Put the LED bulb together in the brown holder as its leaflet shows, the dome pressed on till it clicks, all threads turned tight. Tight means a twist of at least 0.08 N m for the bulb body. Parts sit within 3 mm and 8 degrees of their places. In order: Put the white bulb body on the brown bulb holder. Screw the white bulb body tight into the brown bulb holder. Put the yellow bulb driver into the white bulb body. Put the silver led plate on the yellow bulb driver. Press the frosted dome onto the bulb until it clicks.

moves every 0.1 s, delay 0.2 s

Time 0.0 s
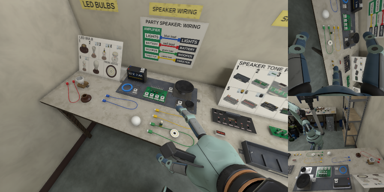C549 R526574277489573568579465550142t500418647i571541647m429541647e575523158 E536548

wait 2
B500503501
B500506502
B500508502
B500510503
B500513504
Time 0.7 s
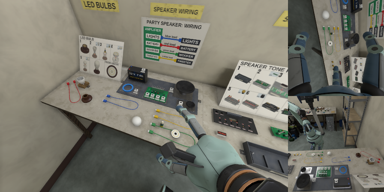C549 R526574277489573568579465550142t500418647i571541647m429541647e575523158 E536548

B500515504
B500517505
B500520506
B500522507
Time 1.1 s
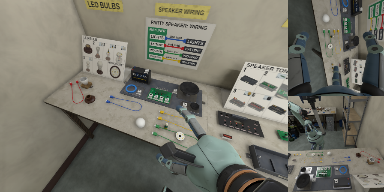C549 R526574277489573568579465550142t500418647i571541647m429541647e576523158 E536548

B499524507
B499526507
B500528508
B500530509
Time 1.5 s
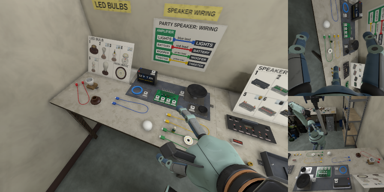C549 R526575277489573568579465550142t500418647i571541647m429541647e576523158 E536548

B500531509
B500533509
B499535510
B499536511
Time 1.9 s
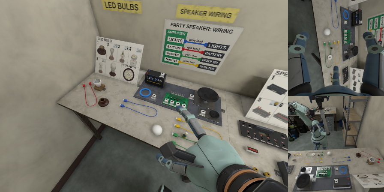C549 R526574277489573568579465550142t500418647i571541647m429541647e576523157 E536548

B499536511
B500536511
B500538511
B500539511
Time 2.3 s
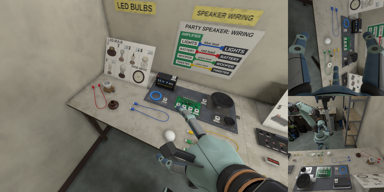C549 R526574277489573568579465550142t500418647i571541647m429541647e576523157 E536548

B499539511
B499539511
B499540512
B500540512
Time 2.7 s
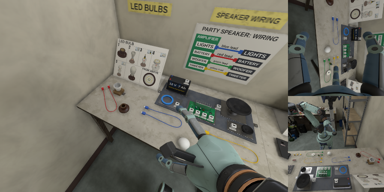C549 R526575277489573568579465550142t500418647i571541647m429541647e576523157 E536548

B500539512
B499539511
B499538511
B500537511
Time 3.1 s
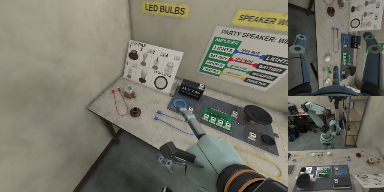C549 R526575277489573568579465550142t500418647i571541647m429541647e576523157 E536548

B500536511
B499534510
B499533510
B500532509
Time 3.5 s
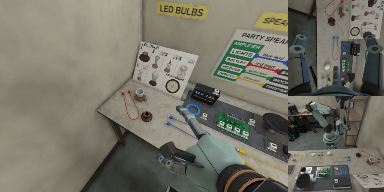C549 R526575277489573568579465550142t500418647i571541647m429541647e576523157 E536548

B500531509
B500529508
B500527508
B499525508
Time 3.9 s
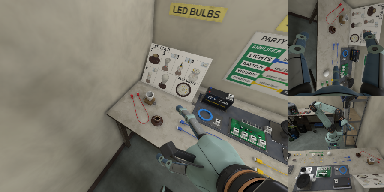C549 R526575277489573568579465550142t500418647i571541647m429541647e576523157 E536548

B499524507
B500522506
B500519505
B500517505
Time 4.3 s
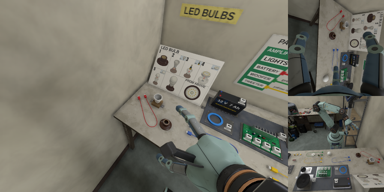C549 R526574277489573568579465550142t500418647i571541647m429541647e576523158 E536548

B500514504
B500512504
B500510503
B500507502
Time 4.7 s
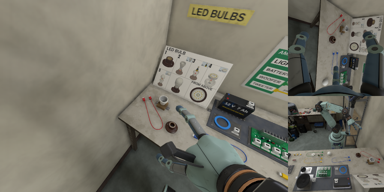C549 R526574277489573568579465550142t500418647i571541647m429541647e575523158 E536548

B500504501
hold
hold
E499500
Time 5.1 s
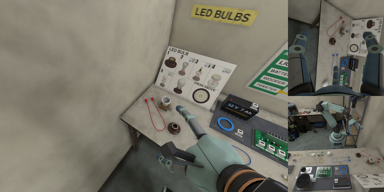C549 R526574277489573568579465550142t500418647i571541647m429541647e575523158 E536548

E485502
E459505
E426509
E395513
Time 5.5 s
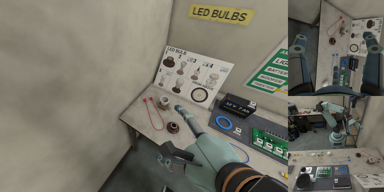C549 R524574278487573567577465553142t500418647i571541647m429541647e577523161 E534549

E373516
E363517
E367516
E386514
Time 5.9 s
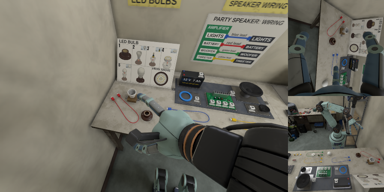C552 R500573285458573555546465582142t500418647i571541647m429541647e600522204 E507552

E415510
E450506
hold
hold
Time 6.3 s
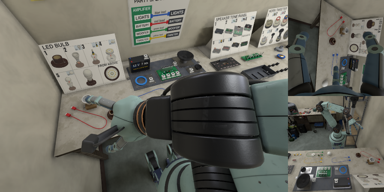C555 R475572280438573529503465594142t500418647i571541647m429541647e601521254 E480555

hold
hold
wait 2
R491505506504496492500t500507500i494497500m506497500
R482509513509491485500t500512500i490494500m510494500
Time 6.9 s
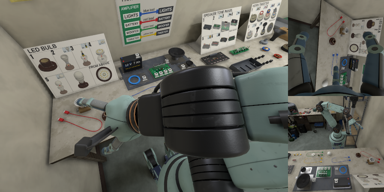C556 R473572279436573526498465594142t500418647i571541647m429541647e599521259 E477556

R476513517510488482500t500511500i490494500m510494500
R476513518510486481500t500509499i491495499m509495499
R475513519509484481500t500506500i491495500m509495500
R474515519508483481500t500505500i490495500m510495500
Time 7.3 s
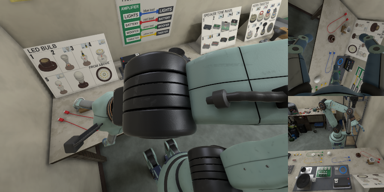C556 R467576284448581527480457588126t500429647i561535647m439535647e585513258 E477556

R474515519507482482500t500505500i490494500m510494500
R474515519505481483500t500507500i490494500m510494500
R473516520504480484500t500508500i490494500m510494500
R473516521503480485500t500508500i490494500m510494500
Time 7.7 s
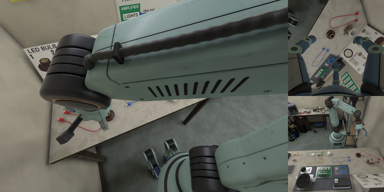C556 R456583292466590527446458573104t500437647i550529647m450529647e561507261 E477556

R472517521502478485500t500508500i496498500m504498500
R472517521501477486500t500508500i496497500m504497500
R472518521500477488500t500509500i497498500m503498500
R473518521500476490500t500500499i498499500m502499500
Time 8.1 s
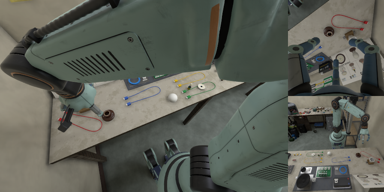C556 R444590301481596522418472550081t500446647i539523647m461523647e537508266 E477556

R472518521499475490500t500507499i488493498m512493498
R472518521498475491500t500505500i499500500m501500500
R472519522497475493500t500510500i490495498m510494498
R473520521497475494500t500502501i505503501m495503501
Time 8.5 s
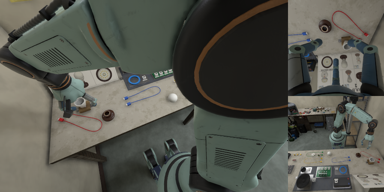C556 R432598310492598516402489516070t500453646i535520647m465520647e517515273 E477556

R474520520497474495500
R474521520496474497500t500498500i506503501
R475522519496474498500
R477522518496475498500
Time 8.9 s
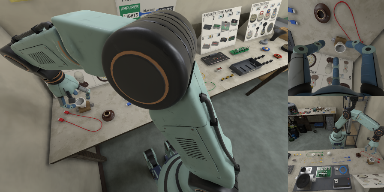C556 R420607319498600509403500477064t500459647i534520647m466520647e500526281 E477556

R483520514496479499500
R489518509497483499500
R495511505499490500500
R498503501
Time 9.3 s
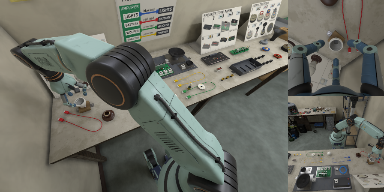C556 R410616326500600501417500444068t500458646i536521647m463521647e488540288 E477556

hold
hold
R497510501
R495519501
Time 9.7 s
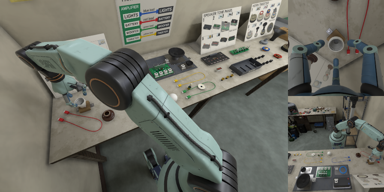C556 R409619328500600500423500437068t500458646i536521647m463521647e486543289 E477556

R496520501
R499515500
R500512500500500500500
R500508500
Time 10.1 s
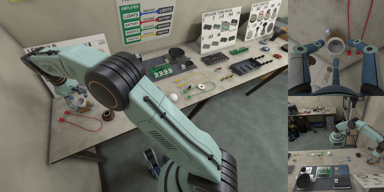C556 R408625328500600500422500437068t500458646i536521647m463521647e484546290 E477556

R500505500
hold
hold
Rt500505500i495497500m505497500
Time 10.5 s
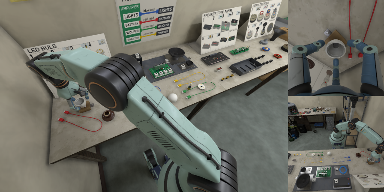C556 R407629328500600500422500437068t500458646i536521647m463521647e484547290 E477556

hold
Rt500505500m505497500
Rt500505500i495497500m505497500
Rt500505500i495497500m505497500
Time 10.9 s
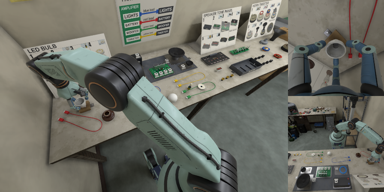C556 R407629328500600500422500437060t500462647i532519647m467519647e484547290 E477556

Rt500505500i495497500m505497500
Rt500502500i497498499m503498499
Rt500506498i492495497m509495497
Rt500510497i487492495m514492495
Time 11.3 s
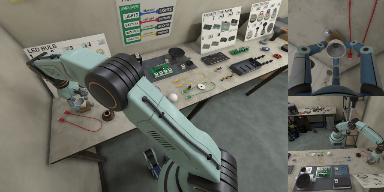C556 R407629328500600500422500437053t500466647i529517647m470517648e484547290 E477556

Rt500512496i485492494m515491494
Ri486492495
hold
hold
R500492500
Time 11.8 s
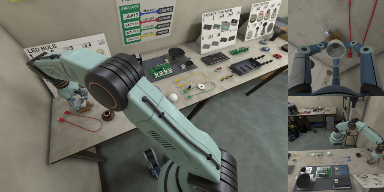C556 R407629328500600500422500437050t500467646i528516646m471517647e484547290 E477556

R500483500
R500476500
R501474500500499499500
R508479497500496499500
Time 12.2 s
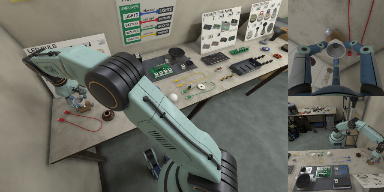C556 R407624328500600500422500437050t500467646i528516646m472517647e484546290 E477556

R518485494500492500500
R530490490500488500500
R540492487499484500500m513490495
R544495485499483500500
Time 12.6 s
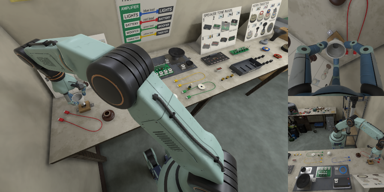C556 R413616326500600500428500430050t500467646i528516646m472517647e488540288 E477556

R545497485500483499500
R545500485500483499500
R543502486499483499500
R536506488499486499500
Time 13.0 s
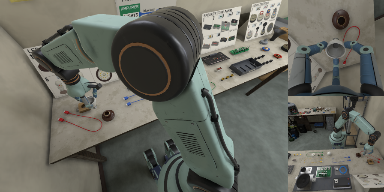C556 R432614320500600501449500414050t500467646i528516646m471517647e504525283 E477556

R525509491500489499500
R512508496500494499500
R504507499
hold
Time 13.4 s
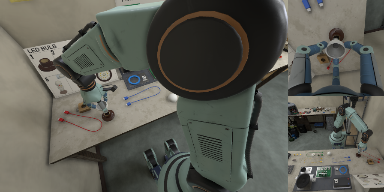C556 R446617315500600500467500406050t500467646i528516646m471517647e515517279 E477556

hold
Ri487493496m513489495
hold
hold
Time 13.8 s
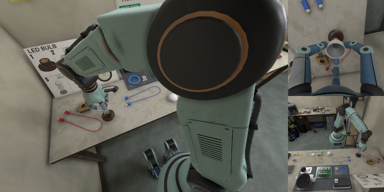C556 R446618315501600500467500406050t500466646i528516646m471517647e515517279 E477556

R499502500
R499504500
R498505500
R498505499
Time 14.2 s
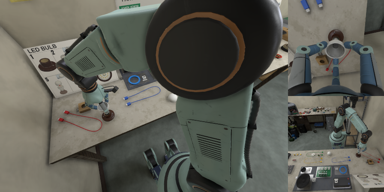C556 R446619315501600500467500406050t500466646i527516646m471516647e515518279 E477556

R499505499
R500505500
R500506500
R500506500
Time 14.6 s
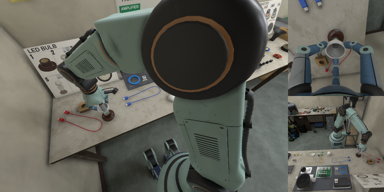C556 R446621315501600500467500406050t500466646i527516646m471516647e514518280 E477556

R500506500
R501505500
R501505500
R500506500
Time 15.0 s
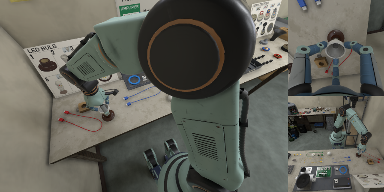C556 R446624315501600500467500406050t500466646i527516646m471516647e513519280 E477556

hold
R500499500
hold
hold
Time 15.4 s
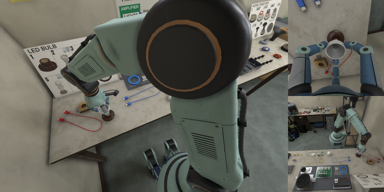C556 R446625315501600500467500406050t500467646i527516646m471516647e513519281 E477556

Ri488492496
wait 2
R499501501500524500500
R499501501500547500500
R500501500501555500500
R500501500501555500500
